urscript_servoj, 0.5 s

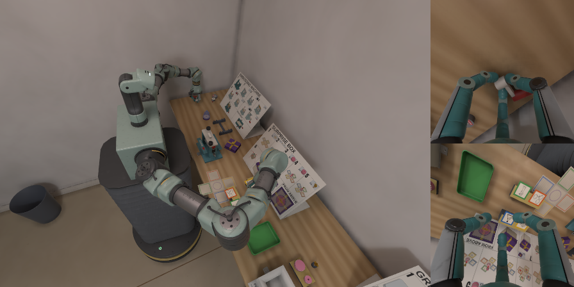R joints 118 58 -112 105 -110 108 100, 463 -337 221, 0 0 -100, 0 100 0, 44, tips 0 -30 146, 26 15 147, -26 15 147. L joints 84 75 -105 61 -105 84 126, 412 659 15, 0 0 -100, -97 26 0, 17, tips 0 15 146, 15 -8 145, -16 -8 146. Torso joints 387. Base. Camera 122 -667 1008, 22 63 -75, 96 -29 4
servoj([2.0653, 1.0057, -1.9467, 1.8269, -1.9180, 1.8873, 1.7369]) # right
rq_move(176) # right
set_thumb([0.000, -0.030, 0.146]) # right
set_index([0.026, 0.015, 0.147]) # right
set_middle([-0.026, 0.015, 0.147]) # right
servoj([1.4595, 1.3095, -1.8290, 1.0724, -1.8384, 1.4663, 2.1943]) # left
rq_move(225) # left
set_thumb([0.000, 0.015, 0.146]) # left
set_index([0.015, -0.008, 0.145]) # left
set_middle([-0.016, -0.008, 0.146]) # left
set_torso([0.387])
set_base([0.000, 0.000, 0.0000])

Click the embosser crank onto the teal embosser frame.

servoj([2.0659, 1.0067, -1.9467, 1.8281, -1.9182, 1.8873, 1.7371]) # right
servoj([1.5745, 1.3406, -1.8277, 1.1166, -1.9327, 1.6032, 2.1629]) # left
rq_move(251) # left
set_thumb([0.000, 0.011, 0.144]) # left
set_index([0.005, -0.004, 0.140]) # left
set_middle([-0.008, -0.005, 0.142]) # left
set_base([0.000, 0.000, 0.0001])
